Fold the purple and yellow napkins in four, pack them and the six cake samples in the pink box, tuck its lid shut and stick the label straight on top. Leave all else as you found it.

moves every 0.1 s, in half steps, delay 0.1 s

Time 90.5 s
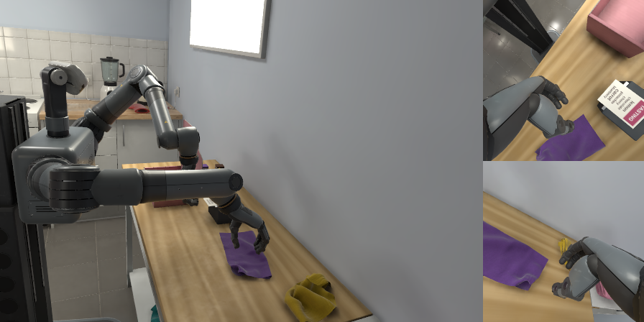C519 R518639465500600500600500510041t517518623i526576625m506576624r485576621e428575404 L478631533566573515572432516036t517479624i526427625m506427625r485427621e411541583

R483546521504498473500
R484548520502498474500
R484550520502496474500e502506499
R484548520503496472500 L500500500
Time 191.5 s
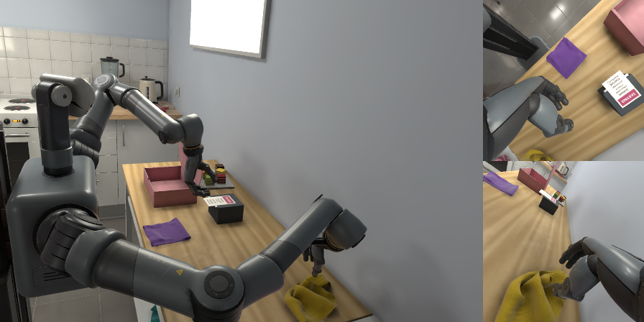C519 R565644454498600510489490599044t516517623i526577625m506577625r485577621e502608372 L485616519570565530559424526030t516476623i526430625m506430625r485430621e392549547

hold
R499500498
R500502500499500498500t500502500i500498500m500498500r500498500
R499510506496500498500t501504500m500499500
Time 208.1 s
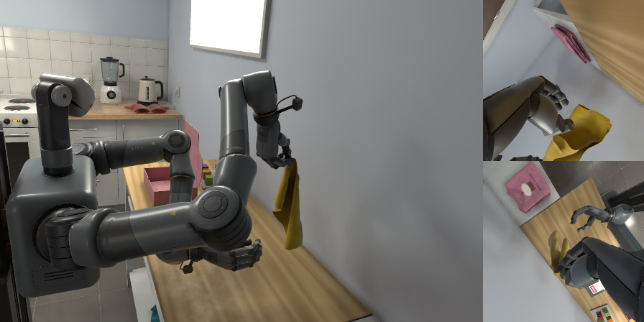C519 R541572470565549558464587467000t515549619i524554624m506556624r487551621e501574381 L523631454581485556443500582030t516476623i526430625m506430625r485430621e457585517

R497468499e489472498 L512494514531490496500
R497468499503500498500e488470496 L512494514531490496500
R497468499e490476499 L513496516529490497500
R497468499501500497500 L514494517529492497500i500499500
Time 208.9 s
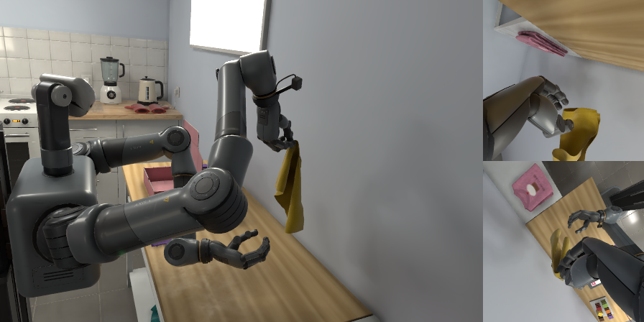C519 R541559470567544559467590470000t515549619i524554624m506556624r487551621e498565382 L528628460572456553432469566031t516477623i526429625m506430625r485429621e458580510

R497468499 L513494516531490496500e503486479
R499470498503500498500 L514496517531490496500e502490482
R499470498503500498500 L514496517529490497500
R498470501502500496500e489480505 L513494516529490497500
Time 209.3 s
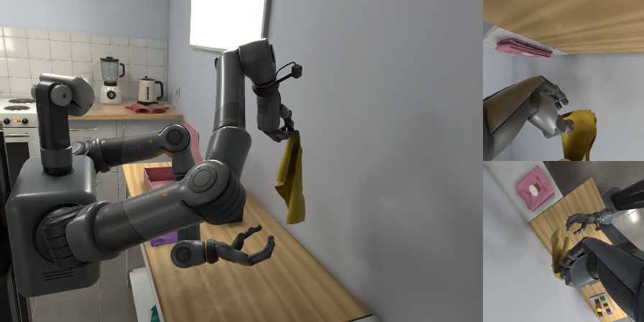C519 R540552469568542560469591472000t515549619i524554624m506556624r487551621e497563384 L531626464567442547426457552033t517478623i526429625m506429625r485429621e458577506

R498468501e488478503 L511494517529490497500
R497468499502500496500 L511492517529492497500
R497470499 L514494517531492496500e501500497
R499470498502500499500 L514494517531490496500t500501500i500499500m500499500r500499499e501512509
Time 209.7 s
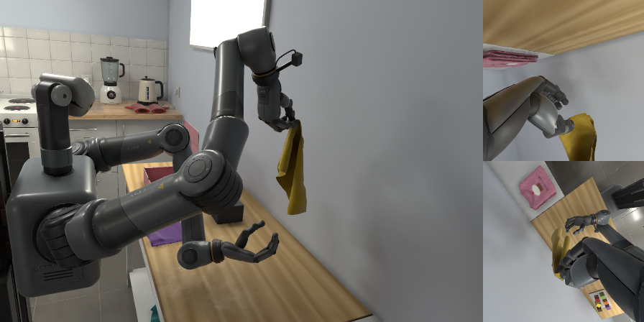C519 R540545469569540561471592473000t515549619i524554624m506556624r487551621e495559385 L533624467562431537422449536033t517478623i526429625m506429625r485429621e458576503

R500468500503500498500 L515494519529490497500e501518519
R498472501 L514492517529490497500r500499500e499512517
R497482499 L512492518531490496500e499514517
L512492518531492496500e499516520
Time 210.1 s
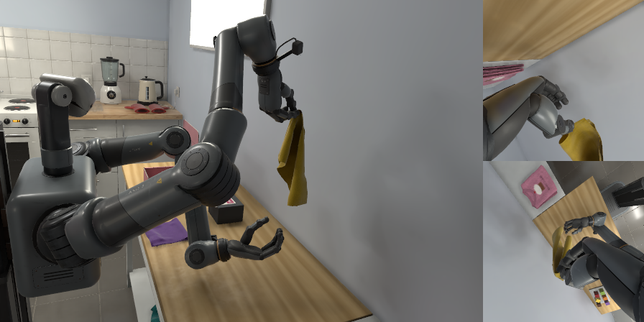C519 R540538469569538561472592475000t515549619i524554624m506556624r487551621e493556388 L536622470558422524419444517034t517478623i526428625m506428625r485428621e458578506

L514492517529492497500e498512518
L514492517529490497500e498514518
L512490518531490496500e498514518
L512490518531490496500t500501500i500499500e496512519
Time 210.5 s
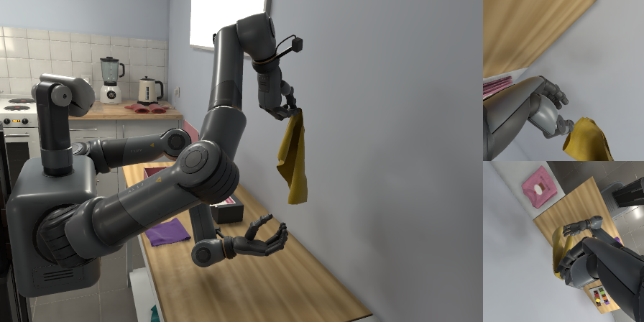C519 R540538469569538561472593475000t515549619i524554624m506556624r487551621e493556388 L539620474555417510417444498034t517478623i526428625m506428625r485427621e458581510

L512492518531492496500e496512519
L512492518529492497500e494508521
L512492518529490497500e495510518
L511490517528490496500e495512518
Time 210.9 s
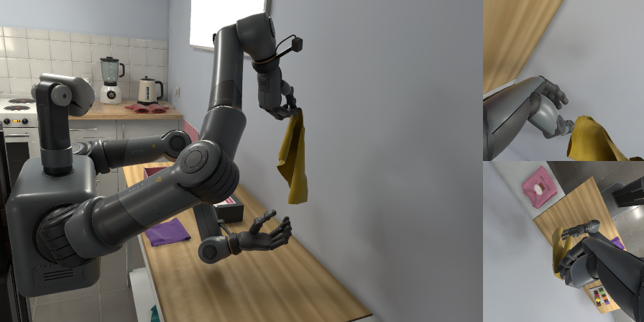C519 R540538469569538561472593475000t515549619i524554624m506556624r487551621e493555388 L542618477553416494417449479035t517479623i526427625m506428625r485427621e457584515

L507494510518494498500
L502498503
hold
hold
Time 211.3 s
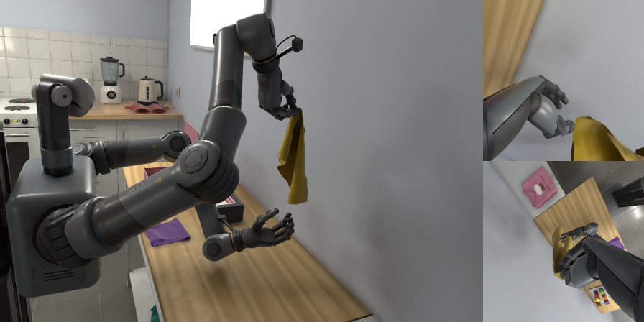C519 R540538469569538561472593475000t515549619i524554624m506556624r487551621e493556388 L543617479553416485417454468036t517479623i526427625m506428625r485427621e456585517

hold
hold
hold
hold
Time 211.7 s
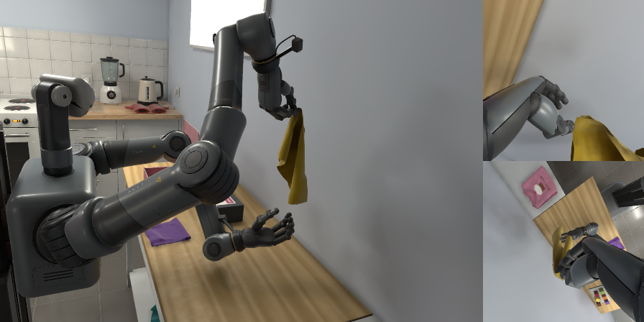C519 R540538469569538561472593475000t515549619i524554624m506556624r487551621e493556388 L543617479553416485417454469036t517479623i526427625m506428625r485427621e456585517

hold
hold
hold
hold
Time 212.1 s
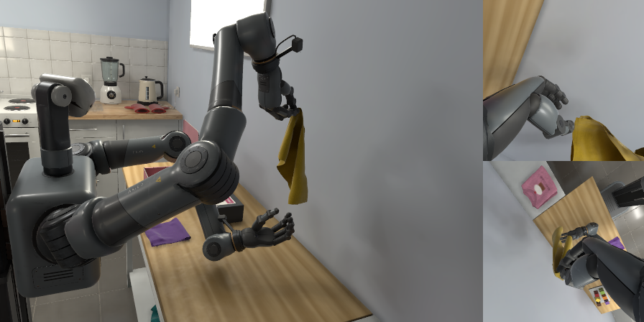C519 R540538469569538561472593475000t515549619i524554624m506556624r487551621e493556388 L543617479553416485417454469036t517479623i526427625m506428625r485427621e456585517

L503492498493500493500e500520507
L509486496485498488500e501536509
L512484497484498487500e504536499
L514484496484498487500e507524488
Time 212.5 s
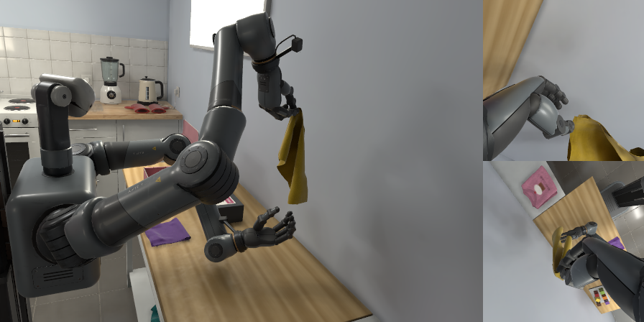C519 R540538469569538561472593475000t515549619i524554624m506556624r487551621e493556388 L544616479549413490415456471036t517479623i526427625m506428625r485427621e457589518

L513484494484498487500
L511484495482498488500
L512484497482498488500
L512484497485498488500i500501500
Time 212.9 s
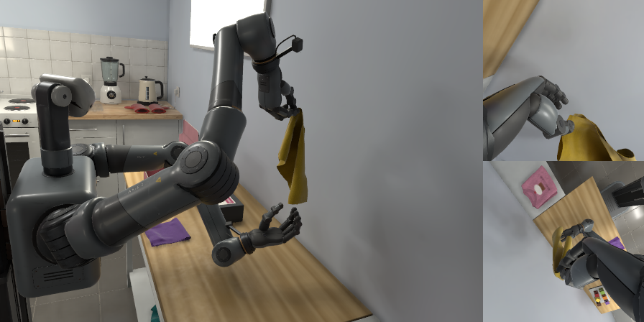C519 R540538469569538561472593475000t515549619i524554624m506556624r487551621e493556388 L547612478540408502411461475036t517479623i526427625m506428625r485427621e458594515

L508484497490500492500
L502482496i500502500m500501500r500501500
L501482497t500499500i500501500
L500484500t500498500i500501500
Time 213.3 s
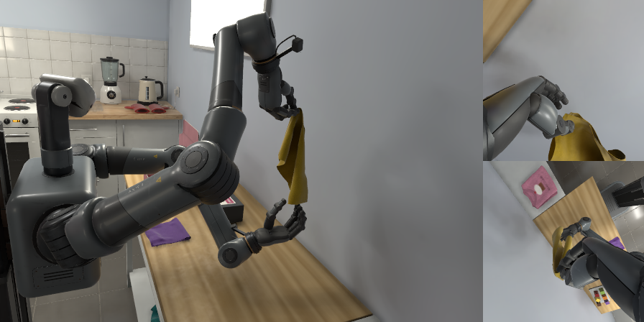C519 R540538469569538561472593475000t515549619i524554624m506556624r487551621e493556388 L548608478534406509409465477035t517479623i526428625m506428625r485428621e459596512

L500484500t500496499i500503499m500501499r500501500
L500484500t500498500i500501500m500501500r500502500
L502484499t500498500i500503500m500501500
L502484499t500500501i500499500r500501500
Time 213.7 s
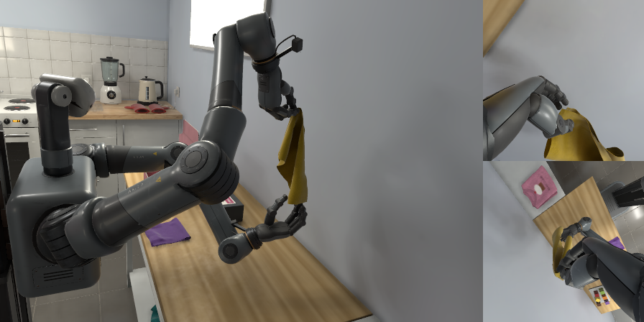C519 R540538469569538561472593475000t515549619i524554624m506556624r487551621e493556388 L548605478534406509409465477030t517476623i526430625m506429624r485429621e459594513

hold
Li500499500
Lt500497500i500503500m500503500r500503500
Lt500496499i500502500m500501500r500504500
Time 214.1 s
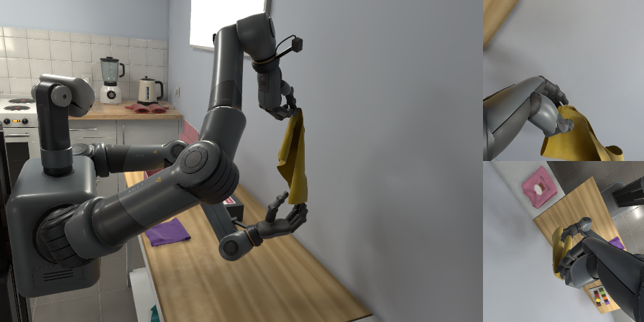C519 R540538469569538561472593475000t515549619i524554624m506556624r487551621e493556388 L549603478534406509409465477030t517476624i526430625m506430625r485430621e459593513

Lt501488497i500506498m500503499
Lt500499500i500501500m500501500
Lt500493498i500504499m500503499
Lt501490497i499506499m500504499
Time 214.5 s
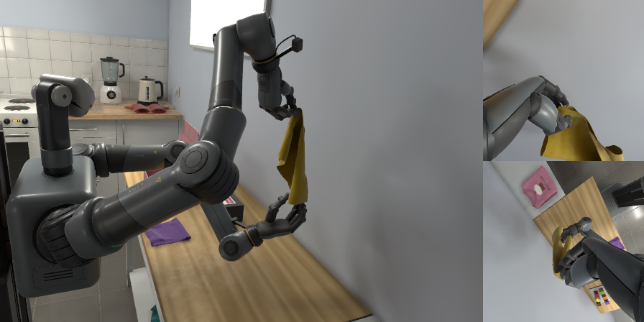C519 R540538469569538561472593475000t515549619i524554624m506556624r487551621e493556388 L549603478534406509409465477020t517470623i525434624m506432624r486434621e459593513

Lt499500501i500502501m500504501r500503500
Lt499502502i500501501m500503501r500504500
Lt499506502i500497501m500499501
Lt501493499i500505499m500502499
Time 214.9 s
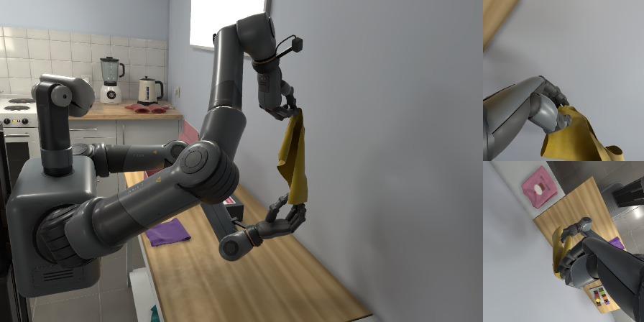C519 R540538469569538561472593475000t515549619i524554624m506556624r487551621e493556388 L549603478534406509409465477015t517468623i525437625m506436625r486437621e459593513

Lt500498500i500502500r500503500
Lt501489497i499507498m500505499r500504500
Lt499500501i500502501m500504501
hold
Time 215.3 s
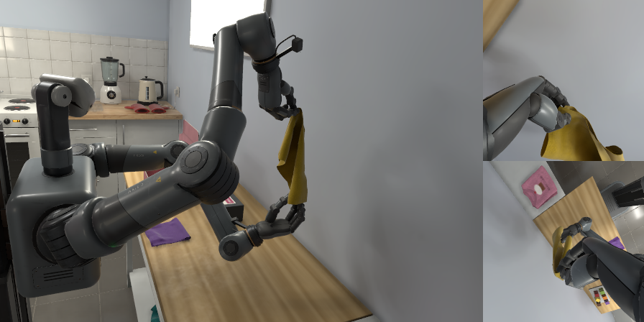C519 R540538469569538561472593475000t515549619i524554624m506556624r487551621e493556388 L549603478534406509409465477005t517462622i525441624m506439624r486440621e459593513

Lt500498500i500501500m500500499r500503500
Lt502486495i499509497m500504498r500505500
Lt500499501i500503500m500503500r500503500
Lt500501502i500502501r501506500
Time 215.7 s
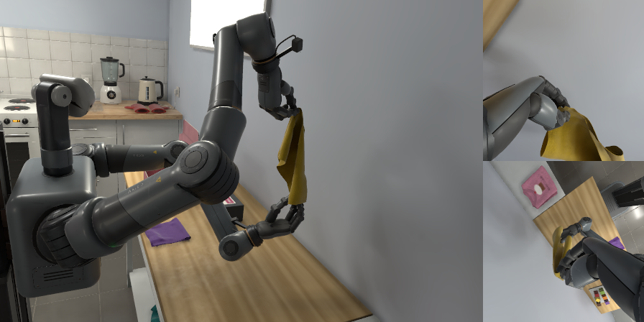C519 R540538469569538561472593475000t515549619i524554624m506556624r487551621e493556388 L549603478534406509409465477000t517459622i524444624m506442623r487444621e459593513

Lt500506502i500497501m500503501r500506500
Lm500505500
Lm500505500r500505499
Lm500505500
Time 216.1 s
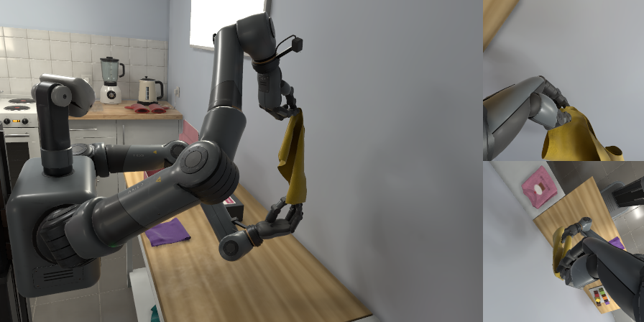C519 R540538469569538561472593475000t515549619i524554624m506556624r487551621e493556388 L549603478534406509409465477004t517464624i525442625m506446625r487450621e459593513

Lm500505500
Lt500492498i500505499m500501499r500499500
Lt502480493i499512496m500504497
Lt504470487i499518493m500506496
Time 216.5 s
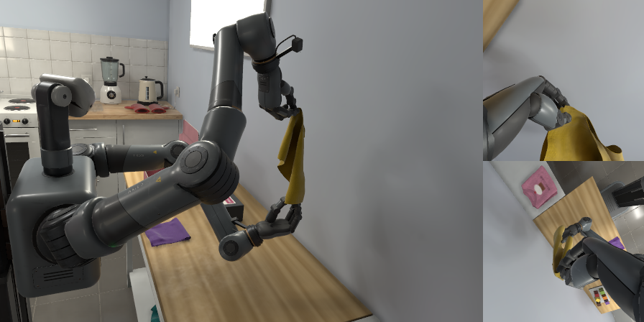C519 R540538469569538561472593475000t515549619i524554624m506556624r487551621e493556388 L549603478534406509409465477000t517462624i524443625m506450624r487452621e459593513

Lt504469485i499516492m500509495
Lt504471485
Li499516493r500501500
hold
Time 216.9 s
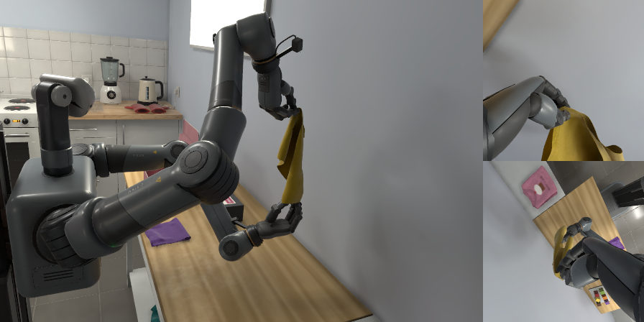C519 R540538469569538561472593475000t515549619i524554624m506556624r487551621e493556388 L549603478534406509409465477000t517459623i524445624m506448625r487451621e459593513

hold
Lm500510495
Lt504471486
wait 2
R502504499500498500500 L492502503500500507500i499517492
R504510495498496501500 L486504507499502517500m500511494
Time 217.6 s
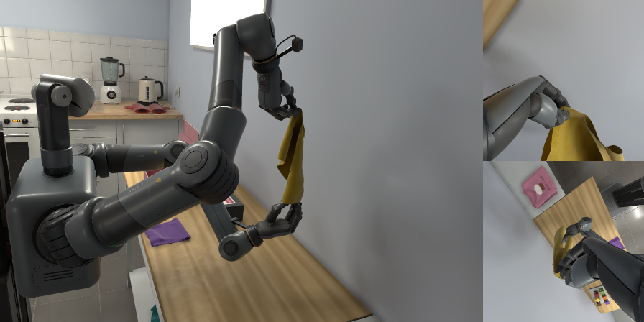C519 R540538469569538561472593475000t515549619i524554624m506556624r487551621e493556388 L549603478534406509409465477000t517458623i524445624m506448625r487452621e459593513

R506512494498496501500 L482504509497504521500
R506512494498496501500 L481504511497504521500e484468530
R506514494498496501500 L481504511499502520500e483468528
R506514491497496502500 L482504509499502520500e483474526
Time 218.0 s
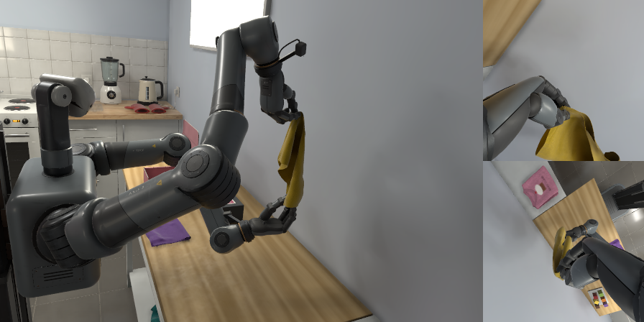C519 R541540468567539563472592473000t515549619i524554624m506556624r487551621e494557386 L546604480548413510415451480000t517458623i524445624m506448625r487452621e456587520

R508514490497496502500 L481504508498504518500
R511514491498496501500 L479502512498504518500
R511514491498496501500 L478502514499502520500
R511516491 L477500513499502520500
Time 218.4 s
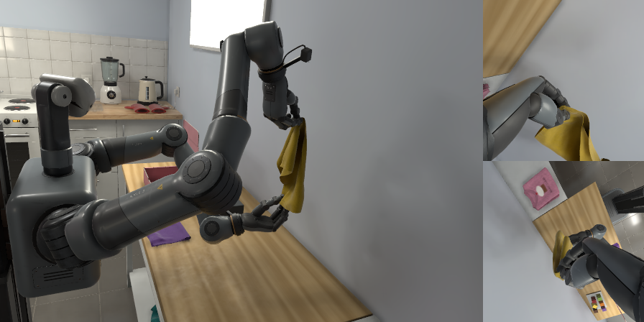C519 R543544466565541564471591471000t515549619i524554624m506556624r487551621e495559384 L542606482560421510423439482000t517458623i524445624m506448625r487452621e451581526

R512518489498496501500 L477500513499504520500
R514518488497496502500 L478500514499504520500
R516520487497496502500 L477496516499502520500
R516522487 L473494518499502520500
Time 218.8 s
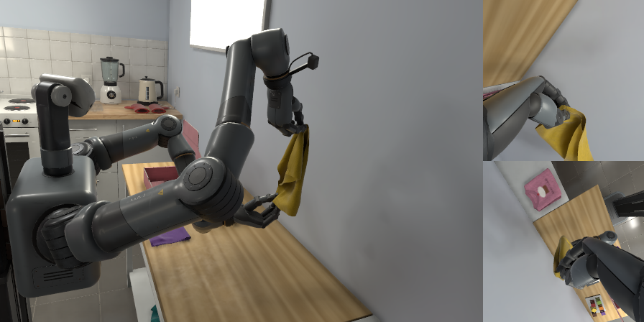C519 R546547464563543565471590468000t515549619i524554624m506556624r487551621e495561382 L537607485572431509433427485000t517458623i524445624m506448625r487452621e445576533

R517524486498496501500 L473494518498502518500
R519526485497496502500 L472492516498502518500e461466524
R520528487 L471488517499504520500
R520530487498496501500 L472484519499504520500
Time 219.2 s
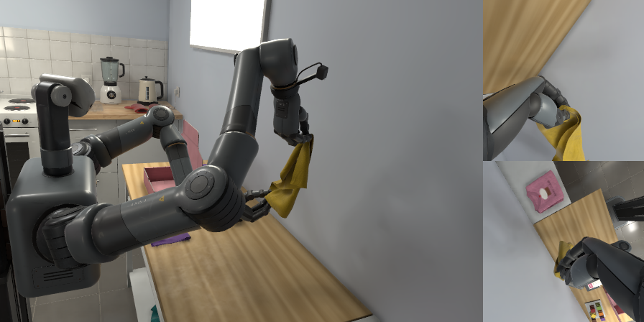C519 R549553461560545566471589466000t515549619i524554624m506556624r487551621e496564379 L532606489582443509444418487000t517458623i524445624m506448625r487452621e437569539

R520534487498496501500e503512479 L472482519499502520500
R520538487498496501500 L471480517499502520500
R522540486498496501500 L469476516499502520500
R520542487497496502500 L471474514499502520500t505471485
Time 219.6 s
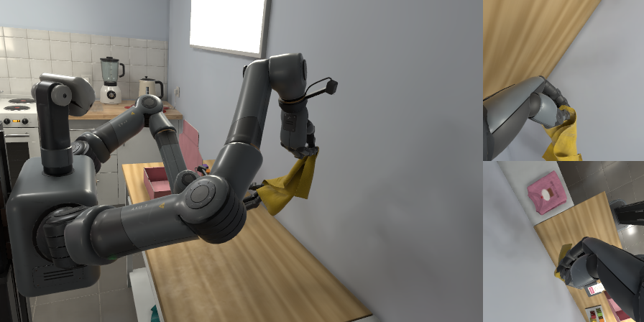C519 R554560458558546567471589464000t515549619i524554624m506556624r487551621e497567375 L526603493590457507458410489000t517458623i524445624m506448625r487452621e426562544

R518544491 L473470513499502520500
R517548493498496501500 L474470512499502520500
R514550496497496502500 L477468508497502521500
R512548497497496502500 L480468506497502521500
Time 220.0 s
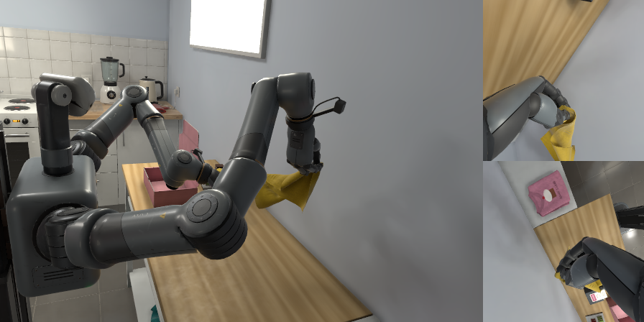C519 R558571456556548568470588462000t515549619i524554624m506556624r487551621e498572372 L520597496596471506472404491000t517458623i524445624m506448625r487452621e413555547

R509548499 L484468506499502520500
R507548500498496501500 L486470504499502520500
R506546501 L488470501499502520500
R503544505498496501500e499510491 L490472499499502520500
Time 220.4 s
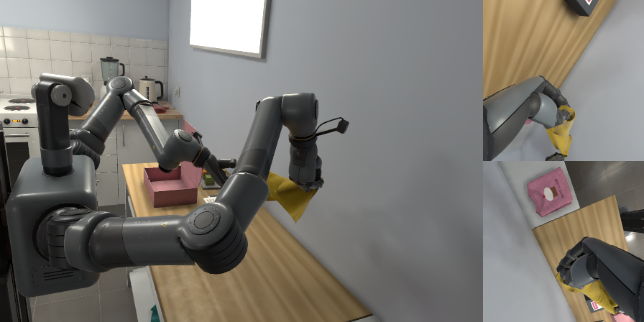C519 R560581456553550568470586459000t515549619i524554624m506556624r487551621e499577369 L516591497599487504487401494000t517458623i524445624m506448625r487452621e403549546

R500542507497496502500 L493474500499502520500
R497540507497496502500 L493476500499502520500
R497540507 L494478499497500521500
R497538507498496501500 L498482497498500523500
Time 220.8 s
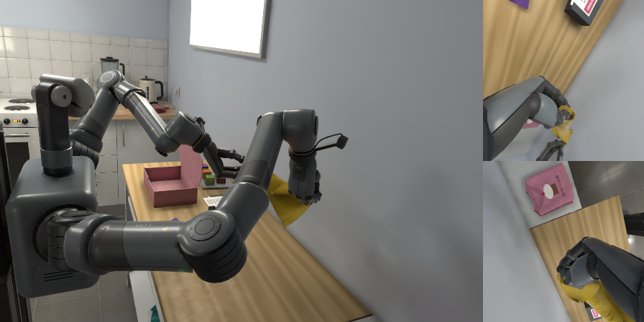C519 R560591457550552569470585457000t515549619i524554624m506556624r487551621e499580368 L514585496600501502501400495000t517458623i524445624m506448625r487452621e398544542

R496534508499496503500 L498484494498502523500
R496532508499496503500 L498486497497502521500
R494530509498496501500 L499488498499502520500e508484483
R494530509497496502500 L498490497499502520500
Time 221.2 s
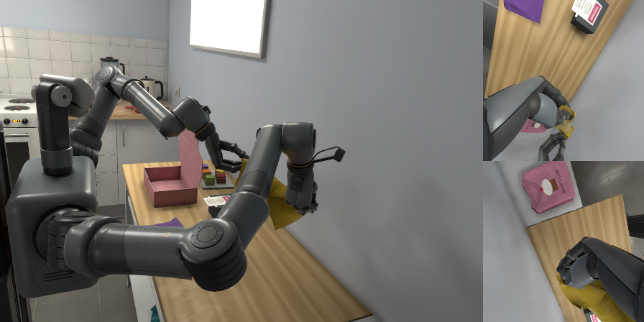C519 R559599458548553570470585456000t515549619i524554624m506556624r487551621e499583367 L513582495598518500518402497000t517458623i524445624m506448625r487452621e398541539

R496526508497496502500 L499492496497502521500
R494526506498496501500 L502494496497502521500
R493524507498496501500 L501494497499502520500
R494522506498496501500 L501494497499502520500
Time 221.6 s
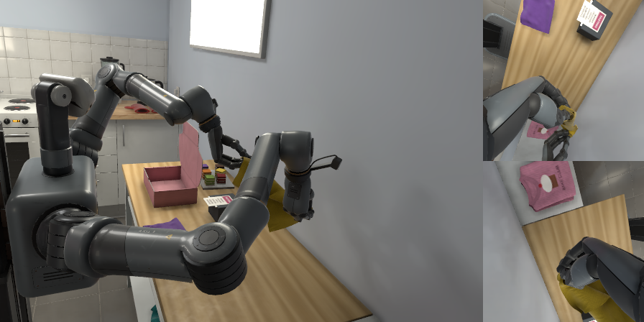C519 R558605460545555570470583453000t515549619i524554624m506556624r487551621e500585368 L513581494594533497533406498000t517458623i524445624m506448625r487452621e401539536

R493520507498496501500 L501494497499502520500
R494520506498498501500 L501496497499502520500
R498514504498498501500 L499498498
L500500500498500504500
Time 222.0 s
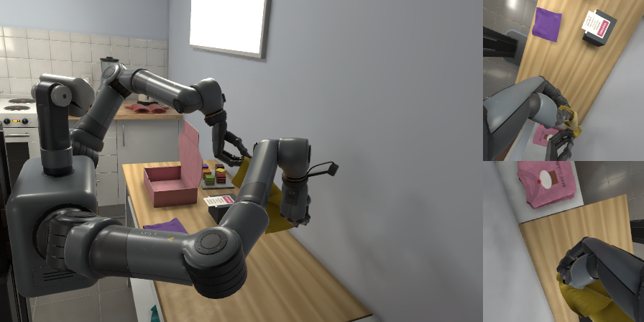C519 R556610462543557570471582452000t515549619i524554624m506556624r487551621e500586368 L513580493588547495547412498000t517458623i524445624m506448625r487452621e406538534

hold
L498500501500500500500
hold
hold
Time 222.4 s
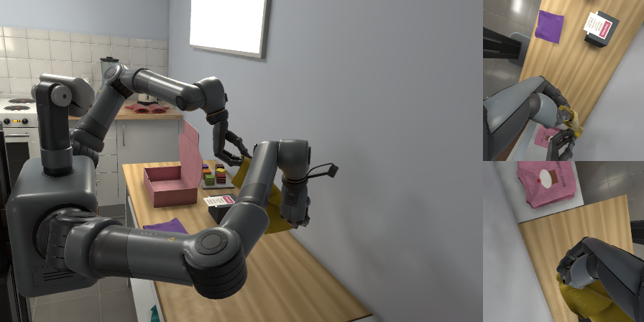C519 R556611462542557570471582451000t515549619i524554624m506556624r487551621e500587368 L513580493587548494548412499000t517458623i524445624m506448625r487452621e407538534

R500502500
R498504501t505515493i499487495m500492497r500501500
R498506501t503499499i500498498m500499498r499507500
R500508500t502489503i500502500m500501499
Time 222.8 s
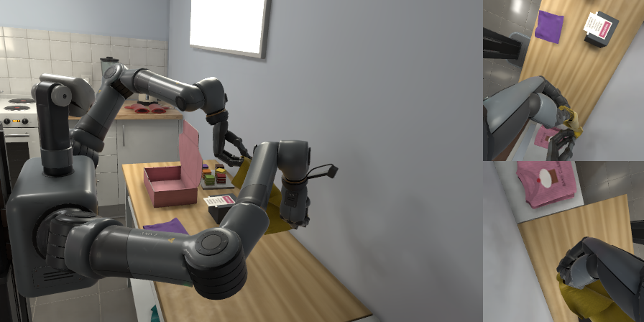C519 R556611462542557570471582451000t515549620i524554624m506556625r487551621e500587368 L513580493587548494548412499000t517458623i524445624m506448625r487452621e407538534

R499508498t501480504i501510501m500508500r499508500
R499506498t502482505i501507501m500504500
R500506500t502483503i501510501m500508501r499508500
R501506497t501495501i500503500m500502500r500504500
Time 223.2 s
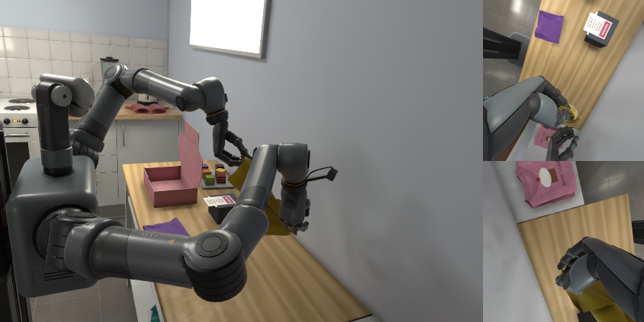C519 R556613462542557571471582451013t516532623i525562624m506561624r486560621e500588368 L513580493587548494548412499000t517458623i524445624m506448625r487452621e407538534

R499506488t500494500i501506500m500507500r499508500
R499506477t500501499i500501500m500502500r500502500
R498508472t500495499i501506500m500507500r499507500
R498508472t500499500i500501500m500502500r500502500
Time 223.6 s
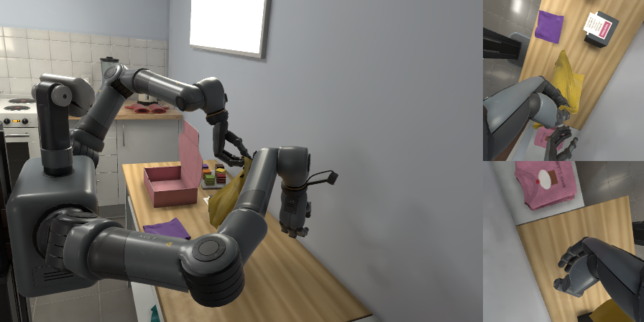C519 R556614458542557570471582451024t517527624i525567625m506567624r486567621e500588365 L513580493587548494548412499000t517458623i524445624m506448625r487452621e407538534

R498506472t500495500i500504500m500504500r500505500
R498506472498500501500r500502500e488494474
R498506472i500503500m500503500r500503500e488490479
R497506473501500502500
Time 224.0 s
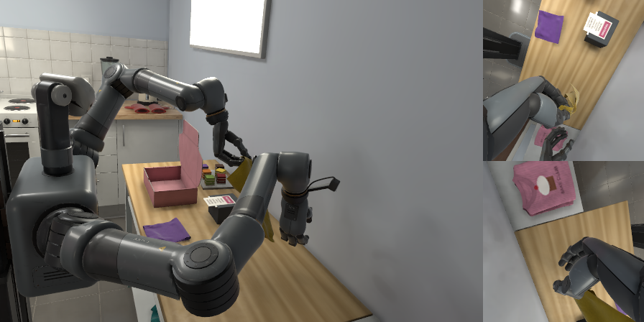C519 R556616452542557570471582451032t517523623i526571625m506571625r485571621e497588360 L513580493587548494548412499000t517458623i524445624m506448625r487452621e407538534

R487502484508506512500m500501500
R479498497515510519500t500499500
R477498501517512522500
R475498502518514524500
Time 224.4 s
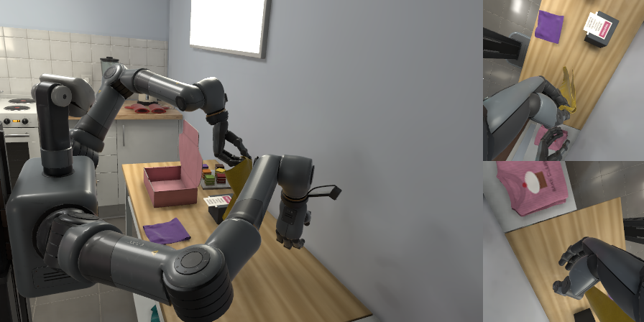C519 R552616450540556572460582459034t517522623i526572625m506572624r485572621e495587355 L513580493587548494548412499000t517458623i524445624m506448625r487452621e407539534

R474496505518514524500
R475498502518514524500i500501500
R475498502520512523500
R473498503519512521500
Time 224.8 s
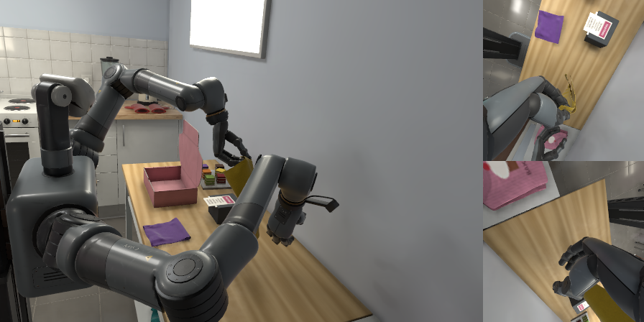C519 R547616451539552576442578476035t517521623i526572625m506572624r485572621e493588352 L513580493587548494548412499000t517458623i524445624m506448625r487452621e407539534

R473496503517512522500
R473496503518512524500t500499500m500501500r500501500
R475498502518514524500
R475498502520514523500
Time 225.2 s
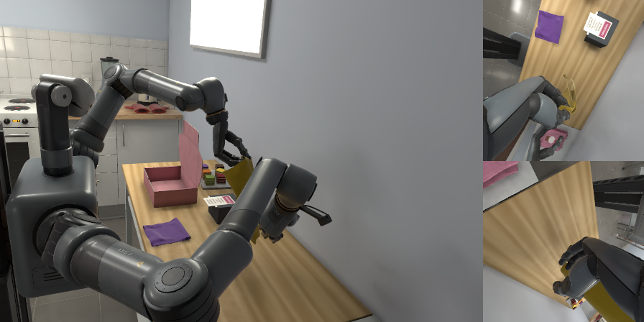C519 R541615452538548579428569493035t517521623i526573625m506573625r485573621e490589348 L513580493587548494548412499000t517458623i524445624m506448625r487452621e407539534

R475498502520512523500
R475498502516512521500
R485498503511508512500
hold
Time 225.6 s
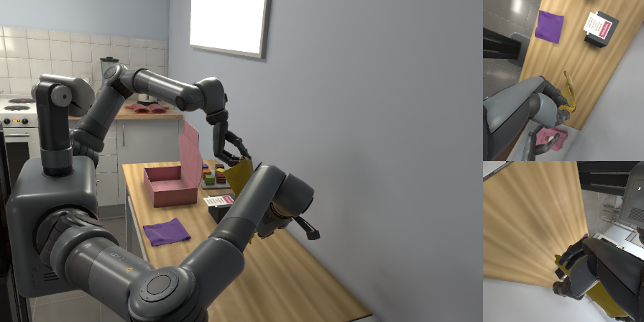C519 R536614452539544581418557509036t517521623i526573625m506573625r485573621e486589343 L513580493587548494548412499000t517458623i524445624m506448625r487452621e407539534

R500500500
hold
hold
hold
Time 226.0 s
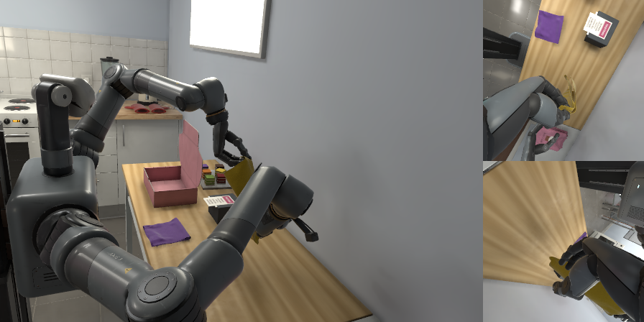C519 R536614452539543581418556510036t517521623i526573625m506573625r485573621e486589342 L513580493587548494548412499000t517458623i524445624m506448625r487452621e407539534

hold
hold
hold
hold
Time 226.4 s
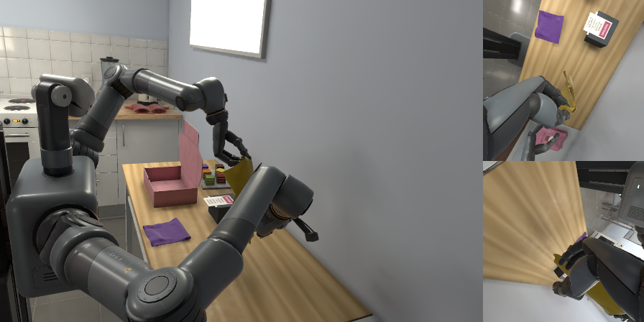C519 R536614452539543581418556510036t517521623i526573625m506573625r485573621e486589343 L513580493587548494548412499000t517458623i524445624m506448625r487452621e407539534

hold
hold
hold
hold
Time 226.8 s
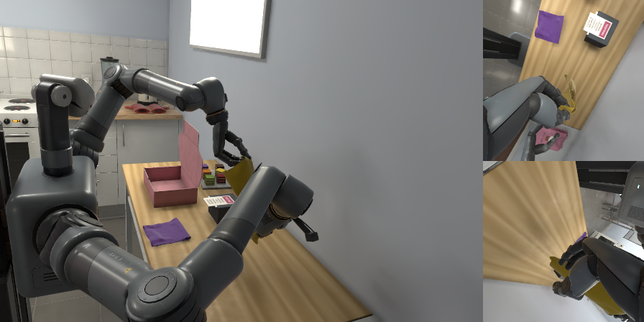C519 R536614452539543581418556510036t517521623i526573625m506573625r485573621e486589343 L513580493587548494548412499000t517458623i524445624m506448625r487452621e407539534

hold
hold
hold
hold
